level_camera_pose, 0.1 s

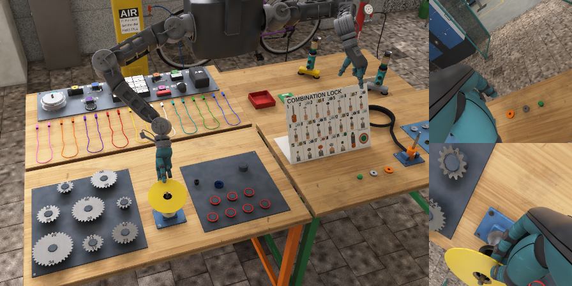R -177 1166 1123, 22 14 -96, -10 99 12, 0, tips 15 40 124, 23 54 125, 6 53 125, -10 43 56. L 582 916 1477, 0 100 -1, -55 1 84, 72, tips 15 12 123, 15 -106 124, 6 -44 74, -10 -40 66. Base. Camera 1303, 1 65 76, 100 -2 0
R456792531522514404490599512000t500500500i500500500m500500500r500500500 L646729619500600499445501584072t500500500i500500500m500500500r500500500 B500500500

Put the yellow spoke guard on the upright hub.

R456793531522514404490599512001t501511496i499496499m500497499
